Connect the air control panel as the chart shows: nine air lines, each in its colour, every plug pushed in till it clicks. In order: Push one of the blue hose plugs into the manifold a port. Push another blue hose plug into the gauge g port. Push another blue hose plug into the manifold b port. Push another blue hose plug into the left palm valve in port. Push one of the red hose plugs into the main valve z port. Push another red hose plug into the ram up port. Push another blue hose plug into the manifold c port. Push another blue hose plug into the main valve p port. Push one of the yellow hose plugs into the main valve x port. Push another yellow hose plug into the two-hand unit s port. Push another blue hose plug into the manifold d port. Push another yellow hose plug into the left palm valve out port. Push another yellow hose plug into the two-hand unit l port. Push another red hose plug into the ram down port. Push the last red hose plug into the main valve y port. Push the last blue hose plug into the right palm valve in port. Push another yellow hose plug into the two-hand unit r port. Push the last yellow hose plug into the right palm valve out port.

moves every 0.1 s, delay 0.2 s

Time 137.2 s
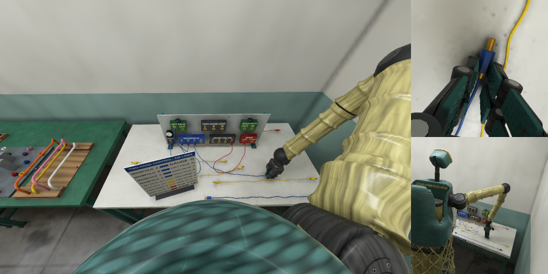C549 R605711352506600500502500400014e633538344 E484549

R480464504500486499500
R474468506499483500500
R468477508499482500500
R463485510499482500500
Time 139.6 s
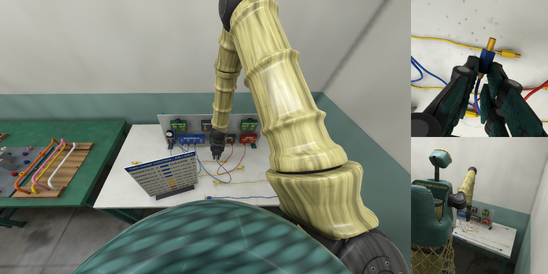C549 R516689375501600507600500494014e521512359 E484549

R499510515500495500500
R500508511
R500504505
R500501501501500500500
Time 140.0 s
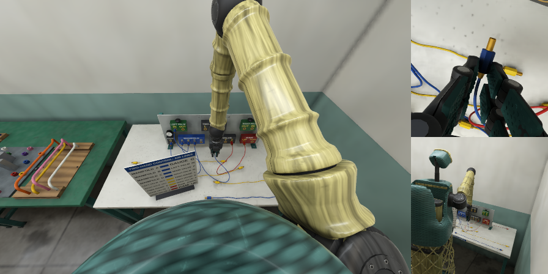C549 R515693381500600506600500502014e518516360 E484549

hold
hold
R497499508
R495499516
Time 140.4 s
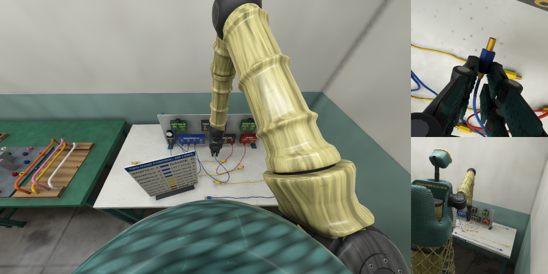C549 R515693381500600507600500502014e519516361 E484549

R495499519
R496499518
R499500515
R500500512
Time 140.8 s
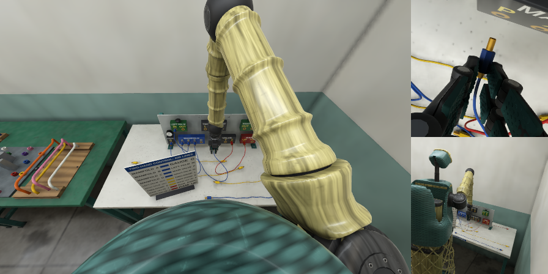C549 R513693389500600507600500502014e513518360 E484549

R500500509
R499499508
R500499506
R500500506
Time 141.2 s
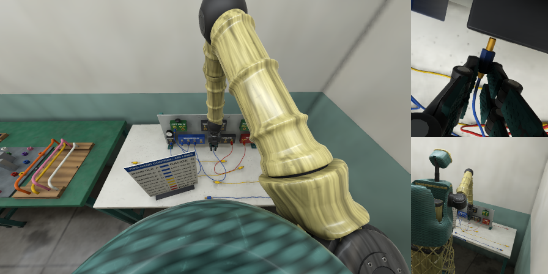C549 R513693393500600507600500502014e510519359 E484549

R499500505
hold
hold
hold
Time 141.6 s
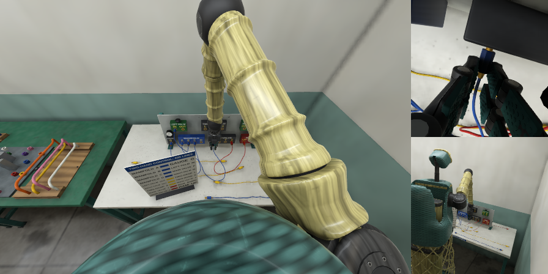C549 R513693395500600507600500502014e509520359 E484549

R500500503505500500500
R500500505509500500500
R500499507
R500498509503500500500
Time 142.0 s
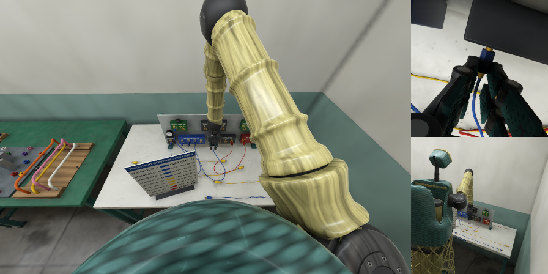C549 R513694395500599512600500502014e515519361 E484549

R499498511
R499498512503500500500
hold
hold
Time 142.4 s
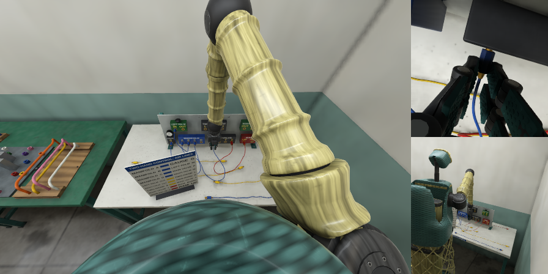C549 R514694397500599513600500502014e515520362 E484549

R500498505
R500498501
R500498499
R500498498
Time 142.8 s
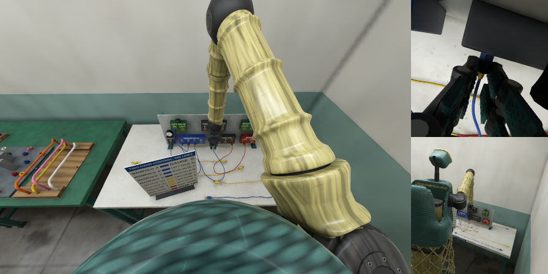C549 R513693396500599514600500502014e516519362 E484549

hold
hold
R500498498501500500516
hold
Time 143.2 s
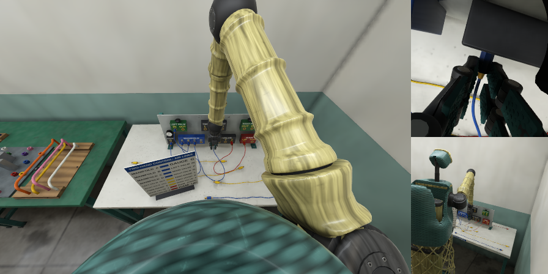C549 R513693396500599514600500502014e517519362 E484549

hold
R499499499500500500500
R500496497
R501489494
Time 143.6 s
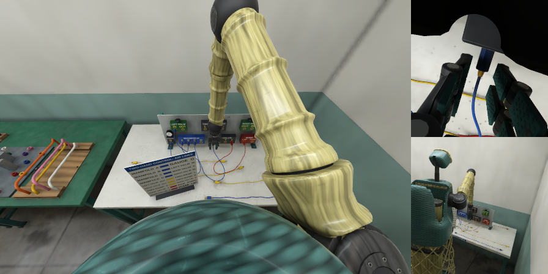C549 R513693396500599515600500502030e517519362 E484549

R505484489500502500500
R511483484500505500500
R516486482499509500500
R519490483499513500500
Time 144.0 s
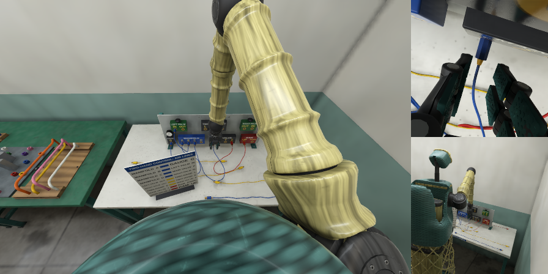C549 R516687391500599515600500498030e520512359 E484549

R521494484499516500500
R522495484498517500500
R523497484498517500500
R524498484499517500500
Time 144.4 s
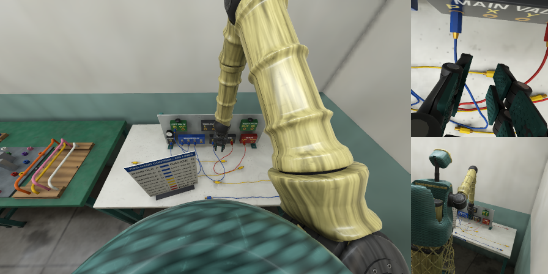C549 R525684384503599513597500476030e526508358 E484549

R524500484499517500500
R524501485499517500500
R524502485498517500500
R523503484498517501500e533502504
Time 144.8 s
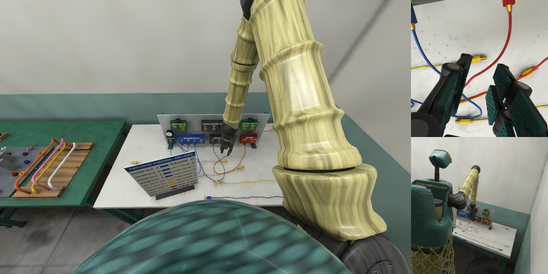C549 R536683377506599510587500451030e537507359 E484549

R522506484499517501500e542506506
R523509485499517501500e542510507
R521513487499517500500
R518518488499517500500
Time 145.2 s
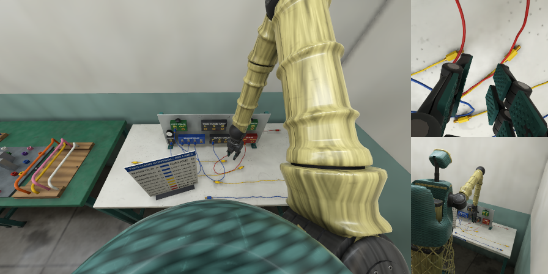C549 R546686370506600507571500430030e554509362 E484549

R514521490499516501500
R512521491500515501500
R510519493500514501500
R507517495500512501500
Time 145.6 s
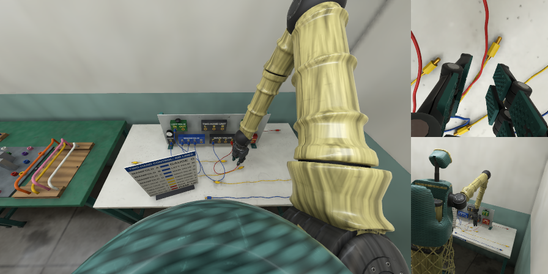C549 R553694366507600504551500414030e573519365 E484549

R503514497500508500500
R501510498500504500500
R500506499500502500500
R500503499
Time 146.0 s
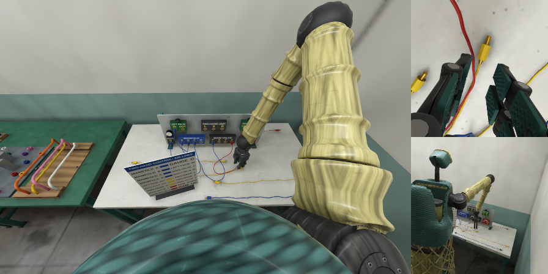C549 R555701364506600503540500408030e581527367 E484549

hold
hold
hold
R508500503500500500493
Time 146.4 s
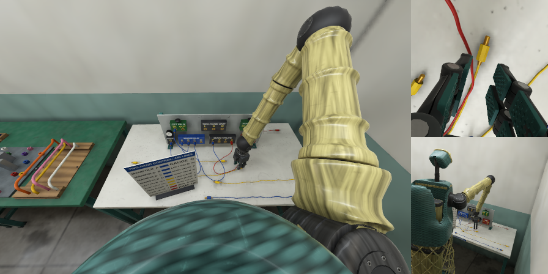C549 R555702364506600503539500408030e582528368 E484549

R518502506
R525503508
R527503509
R527506509
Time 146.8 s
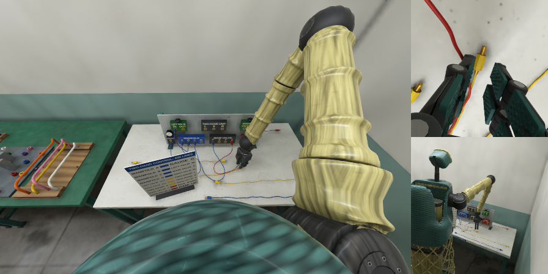C549 R562703367506600503539500408023e584528367 E484549

R524511508
R515519504
R506525502e516527505
R497522499e513525505
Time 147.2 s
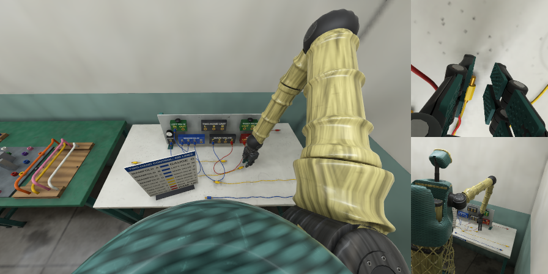C549 R572708370506600503539500408023e589532367 E484549

R490515497e508519504
R481507493e503513503
R474502490
R472499491
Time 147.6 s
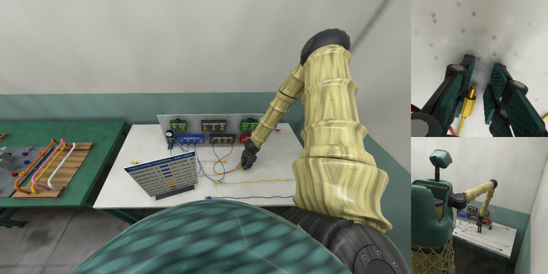C549 R568716369507600502539500408023e591541369 E484549

R474499492
R480500493
R486500495
R493500497
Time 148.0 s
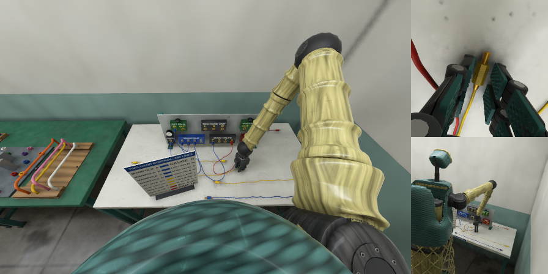C549 R557715365507600503539500408023e588543371 E484549

hold
hold
hold
R499499501500501500500
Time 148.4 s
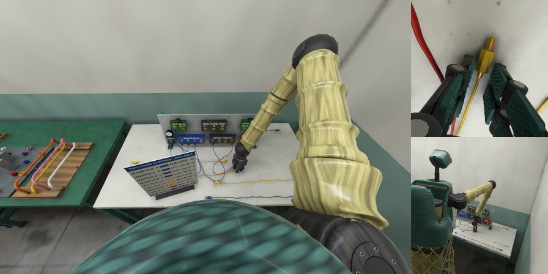C549 R555715364506600503539500408023e587543372 E484549

R499499501500501500477
hold
hold
hold
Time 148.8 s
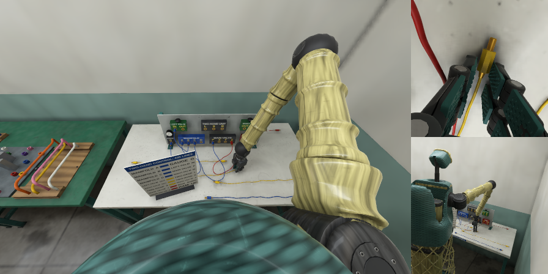C549 R555715365506600503538500408014e587543372 E484549

hold
R499500499
hold
hold
hold
